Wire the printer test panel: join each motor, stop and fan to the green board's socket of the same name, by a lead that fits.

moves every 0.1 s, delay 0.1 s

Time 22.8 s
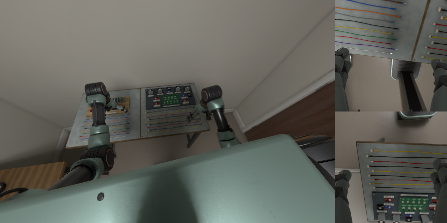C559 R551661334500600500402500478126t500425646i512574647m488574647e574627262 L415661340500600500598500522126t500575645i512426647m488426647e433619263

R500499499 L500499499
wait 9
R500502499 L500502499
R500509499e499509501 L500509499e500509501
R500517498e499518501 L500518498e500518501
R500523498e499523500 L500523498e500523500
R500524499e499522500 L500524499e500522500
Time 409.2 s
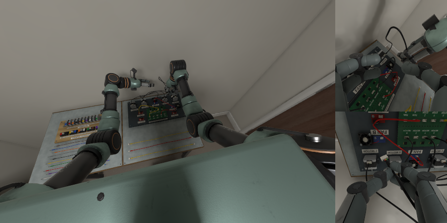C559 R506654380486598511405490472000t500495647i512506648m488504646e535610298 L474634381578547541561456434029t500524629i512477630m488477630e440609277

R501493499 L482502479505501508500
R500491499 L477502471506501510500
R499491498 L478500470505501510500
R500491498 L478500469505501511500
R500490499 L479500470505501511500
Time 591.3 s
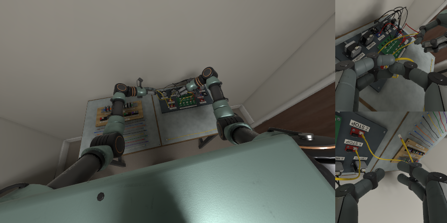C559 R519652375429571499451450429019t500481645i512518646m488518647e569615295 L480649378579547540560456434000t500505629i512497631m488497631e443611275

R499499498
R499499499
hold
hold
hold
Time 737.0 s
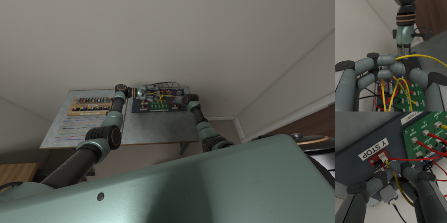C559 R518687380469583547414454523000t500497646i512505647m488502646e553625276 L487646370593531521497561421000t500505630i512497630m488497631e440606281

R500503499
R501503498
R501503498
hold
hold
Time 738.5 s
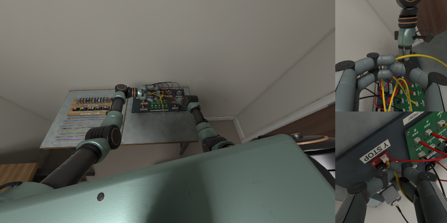C559 R518688381469582548415453524000t500498645i512506647m488503646e553626276 L487645370593531521497561421000t500505630i512497630m488497631e440605282

R501510496
R502511496
R502512495t500504498
R502511496 L500499500
R502511496
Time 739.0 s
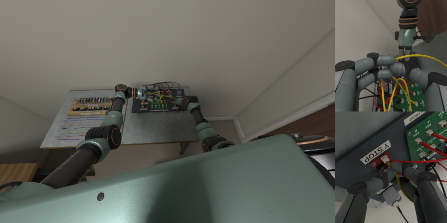C559 R518689381469581549415453524000t500499645i512507647m488504647e553626276 L487645370593531521497561421000t500505630i512497631m488497631e440605282

hold
hold
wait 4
R502512496
R503514496
hold
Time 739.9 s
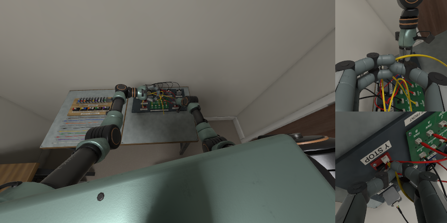C559 R518690381468581549415453524000t500499644i512508647m488504647e553626276 L487645371593531521498561421000t500505630i512497631m488497631e440605282

hold
hold
R502506498
R501502497i500490497
R500499498
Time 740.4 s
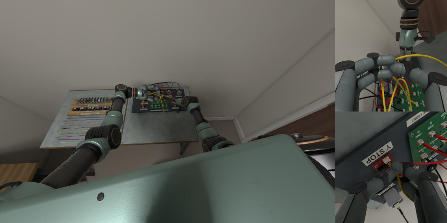C559 R518690380469582548415453524000t500499644i512508648m488504647e553626276 L487645371593531521498561421000t500505630i512497631m488497631e440605282

R499496499m500495498
R499496499t500498500i500495498m500499499
Rt500490501i500504499m500507500
Rt500485501i500510499m500513501
Rt500485501i500511499m500514501
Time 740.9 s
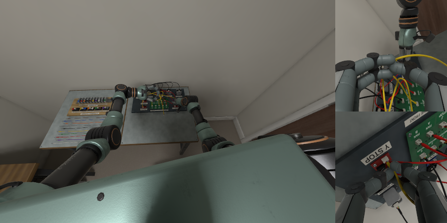C559 R518689380469583547415454525000t500494645i512507647m488505646e553626275 L487645370593531521497561421000t500505630i512497631m488497631e440606281

Ri500511499m500509500
Rt500496500i500505500
Ri500501500
hold
Rt500501500
hold
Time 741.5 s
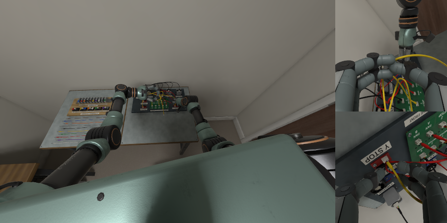C559 R518689380469582547415454525018t500482646i512517646m488517646e553626275 L487645370593531521497561421000t500505630i512497631m488497631e440606281

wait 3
R499498501
R498498502t500505500i500496500m500496500
R498498502
Rt500506500i500496500m500496500
Rt500506500i500495500m500496500
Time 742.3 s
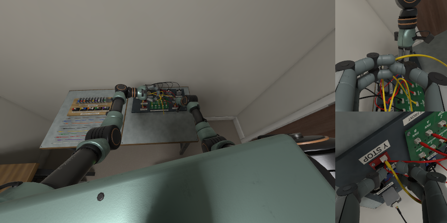C559 R517689381469582547415454525012t500486646i512514646m488515646e552625276 L487645370593531521497561421000t500505630i512497631m488497631e440606281

Rt500506500m500496500
Rt500506500i500495500m500496500
Ri500495500m500495500
Rt500504500i500495500m500495500
Rt500506499i500495500m500495500
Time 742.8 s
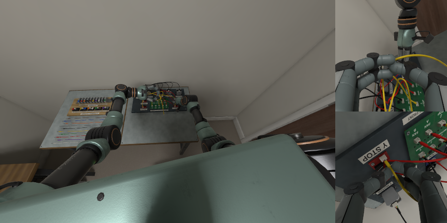C559 R517689381469582547415454525000t500493646i512509647m488509646e552625276 L487645370593531521497561421000t500505630i512497631m488497631e440606281

Ri500494499m500495500
Rt500505499i500493499m500495500
R500501499t500502499i500492499m500495500
R500503499t500506498i500495498m500497499
R501505498t500510496i500493497m500495498
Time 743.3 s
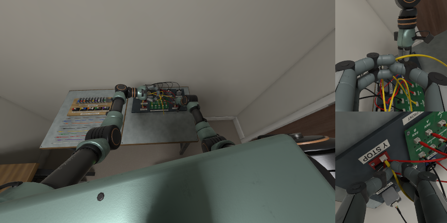C559 R517689381469582548415454525000t500495647i512507648m488504647e552625276 L487645370593531521497561421000t500505630i512497631m488497631e440606281

R501506498i500493496m500495497
Rt500510496i500491496m500494497
Rt500509496m500493497
R500501498t500510495i500489496m500492497
R499498498
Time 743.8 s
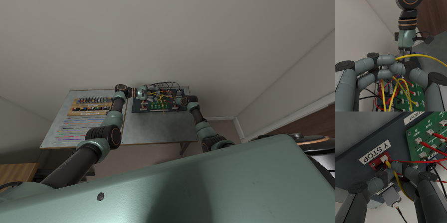C559 R517689381469582548415454524000t500497646i512508648m488505647e552625277 L487645370593531521497561421000t500505630i512497631m488497631e440605282

R499496499
R499495499t500507497i500492497m500495498
R499495499
hold
Rt500509496i500492496m500494497
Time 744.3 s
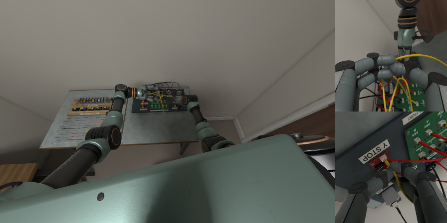C559 R517688380469583547415454525000t500497646i512506648m488504647e552625276 L487645370593531521497561421000t500505630i512497631m488497631e440606281

Ri500491496
Rt500508496i500492496
Rt500506497i500494497m500496498
R500496499
R499495499
hold
Rt500508496i500494497
Ri500493497m500495498
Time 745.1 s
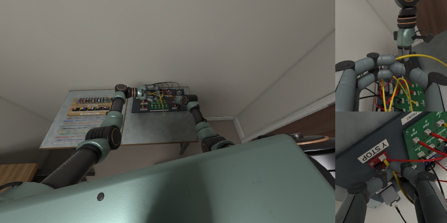C559 R517688380469583547415454525000t500496646i512505648m488504647e552625275 L487645370593531521497561421000t500505630i512497631m488497631e440606281

Rt500510496m500494498
R500498498m500494497
hold
Rt500510495i500493496
hold
Ri500493497m500495498
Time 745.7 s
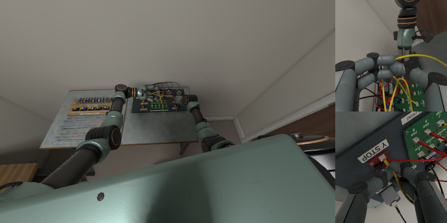C559 R517688380469582547415454525000t500496647i512505648m488503647e552625275 L487645370593531521497561421000t500505630i512497631m488497631e440606281

Rt500503497i500498498m500500499
Rt500492499i500506499m500508500
Rt500486499i500511499m500513500
Rt500485499i500513500
Rt500489499i500510500
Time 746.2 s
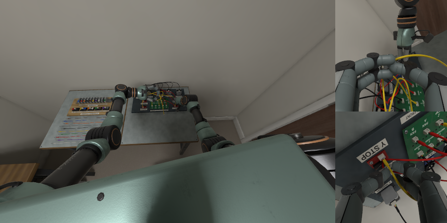C559 R517688381469582548415454525006t500488646i512511646m488511646e552625276 L487645370593531521497561421000t500505630i512497631m488497631e440606281

Rt500496500i500505500m500504500
Ri500501500
R500500499
hold
hold
hold
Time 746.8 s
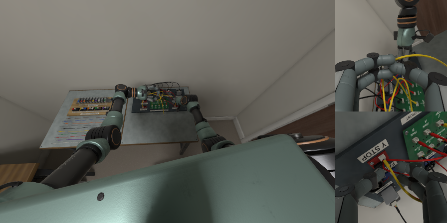C559 R517688380469582547415454525019t500481645i512517646m488517647e552625276 L487645370593531521497561421000t500505630i512497631m488497631e440606281

R499498497500498500500
R495494490500492500500
R493490484500486500500
R493486481500483500500
R496482481500481500500
R503474485500481500500
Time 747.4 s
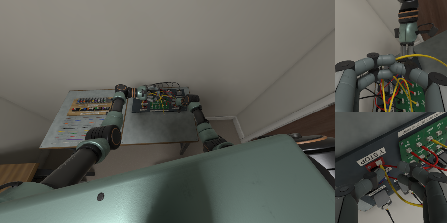C559 R515685375462583542412454510019t500481645i512517646m488517647e554626273 L487645370593531521497561421000t500505630i512497631m488497631e440606281

R509468490500482500500 L500498499499499500500
R511469495500482501500 L500499500492496499500
R508475498500483501500 L501500500486493498500
R506481499500486501500 L501500501482491497500
R503486500501489501500 L500500501482491497500
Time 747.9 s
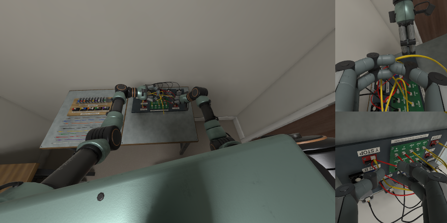C559 R518671371450582528413454482019t500481645i512517646m488517647e562625276 L487646371592532522502553415000t500505630i512497631m488497631e441606280

R502489500501490501500 L499499500483491497500
R501490501501491502500 L500499500483491497500
R502490501501491502500 L500499500483491497500
R503490501501491501500 L500499501484491497500
R502489501501492501500 L500499501484491496500
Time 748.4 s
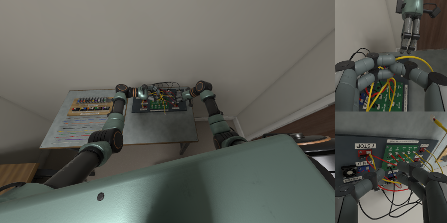C559 R519666371444581519419452466019t500481645i512517646m488517647e566623281 L487646372590535527519523405000t500505630i512497631m488497631e442608278

R502490500501492502500 L500499501484490496500
R502489501502492502500 L499499501484490496500
R503488501502491502500 L499499500484490496500
R503488500502491502500 L499498500484490495500
R503488500502492502500 L499499500484490495500
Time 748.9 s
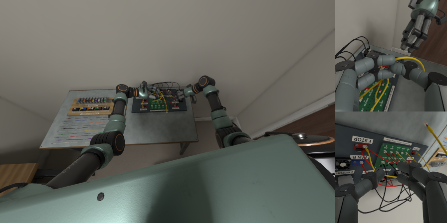C559 R520660372439578512427451453019t500481645i512517646m488517647e568620286 L487646373587537531536493407000t500505630i512497631m488497631e443610276

R503488500502492503500 L499498501485490495500
R503487500502491503500 L499498501485490495500
R503487501503492503500 L499497501485490495500
R503486500503492503500 L499498501485490494500
R504486500503492503500 L499497501485490494500
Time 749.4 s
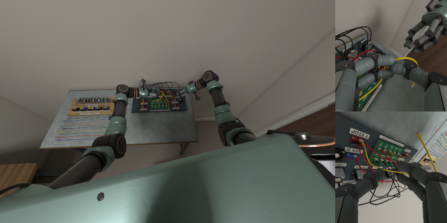C559 R522654373434575506438450440019t500481645i512517646m488517647e571618290 L486646374585539536550465421000t500505630i512497631m488497631e445612274

R504485500503491503500 L499497500485490494500
R504486500503492503500 L498497500485489494500
R503487500503493503500 L498498500487490494500
R502491499502495502500 L499498500492494496500
L499498499
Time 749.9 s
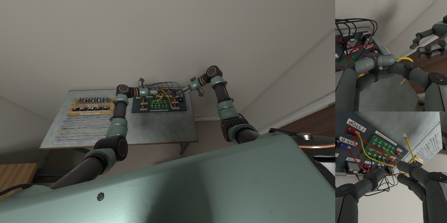C559 R524648373430571500450450430019t500481645i512517646m488517647e574615294 L486645375582540541558441444000t500505630i512497631m488497631e446613272

hold
hold
hold
hold
R499500498
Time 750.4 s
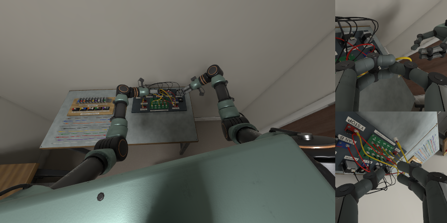C559 R524647373429571499451450428019t500481645i512517646m488517647e574614294 L486645376582540542558439446000t500505630i512497631m488497631e446613272

R499501498
hold
hold
hold
hold
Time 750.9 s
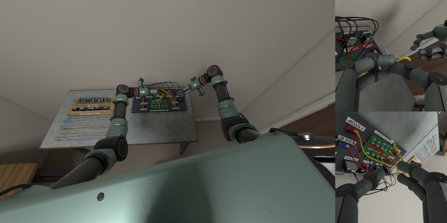C559 R524648373429571499451450428019t500481645i512517646m488517647e574614294 L486645376582540541558439446000t500505630i512497631m488497631e446613272

hold
hold
hold
hold
hold
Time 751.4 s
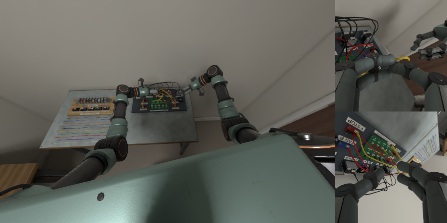C559 R524648373429571499451450428019t500481645i512517646m488517647e574614294 L486645376582540541558439446000t500505630i512497631m488497631e446613272

hold
hold
hold
hold
hold
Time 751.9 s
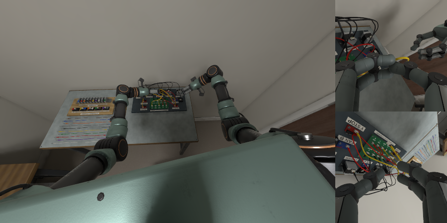C559 R524648373429571499451450428019t500481645i512517646m488517647e574614294 L486645376582540541558439446000t500505630i512497631m488497631e446613272

hold
hold
hold
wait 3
L501499500 B499501500
L502499503 B497503500
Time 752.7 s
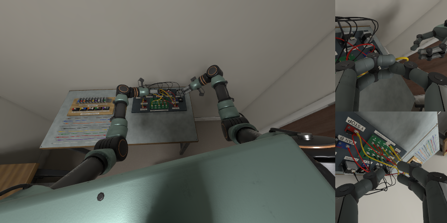C559 R524648373429571499451450428019t500481645i512517646m488517647e574614294 L486645376582540541558439446000t500505630i512497631m488497631e446613272

L503498506 B494505500
L503498508 B491507500
L504498509 B489508500
L505498510 B489509500
L505498510 B489509500
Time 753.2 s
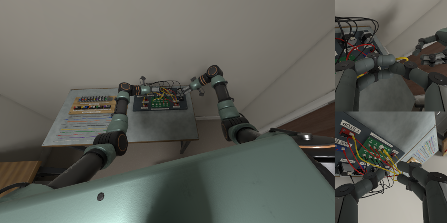C559 R524648373429571499451450428019t500481645i512517646m488517647e574614295 L488645380582540541558439446000t500505630i512497631m488497631e446610277

L505499511 B490508500
L505499509 B491507500
L504498507 B493505500
B496503500
L501499500
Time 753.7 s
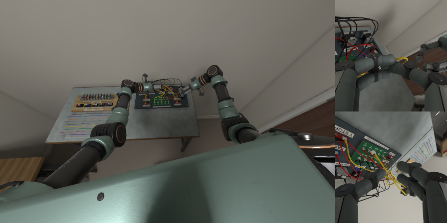C559 R524648373429571499451450428019t500481645i512517646m488517647e574614295 L490645386582540541558439446000t500505630i512497631m488497631e446603284

hold
hold
hold
hold
hold
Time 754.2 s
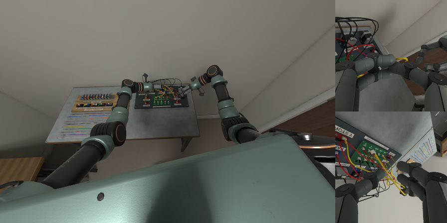C559 R524648373429571499451450428019t500481645i512517646m488517647e574614294 L491645386582540541558439446000t500505630i512497631m488497631e445602283

hold
hold
hold
hold
R493508499498503494500t500498500i500503500m500503500
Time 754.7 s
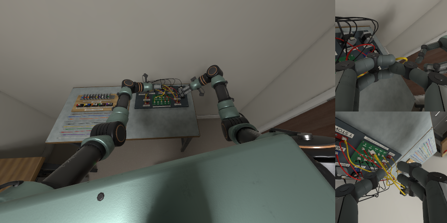C559 R524648373429571499451450428019t500481645i512517646m488517647e574614294 L491645386582540541558439446000t500505630i512497631m488497631e446603283

R487518498496506487500 L499498498
R484521498495508483500
R486518498495509483500i500501500
R488514499496509484500
R489513499497510484500
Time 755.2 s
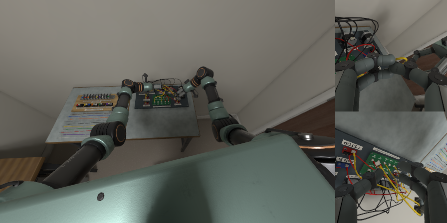C559 R519657373447585500433458439023t500479645i512520646m488520647e564616294 L491645386582540541558439446000t500505630i512497631m488497631e446603284

R490510499498510484500
R491507499499510484500
R491504499500511484500
R491501500501512485500
R491499503501512485500
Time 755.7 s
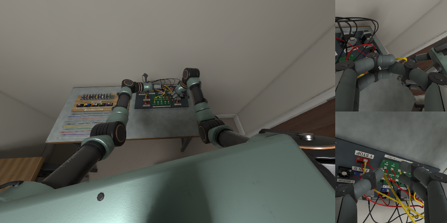C559 R515662373473596506414479454023t500479645i512520646m488520647e549617293 L491645386582540541558439446000t500505630i512497631m488497631e446603284

R492498506502511486500
R494500509502508490500
R496502511
R497503513
R499504513
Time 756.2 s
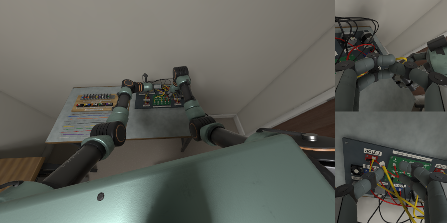C559 R512662378491599510406494466023t500479645i512520646m488520647e539613294 L491645386582540542558439446000t500505630i512497631m488497631e446603284

R500502508
hold
hold
hold
hold
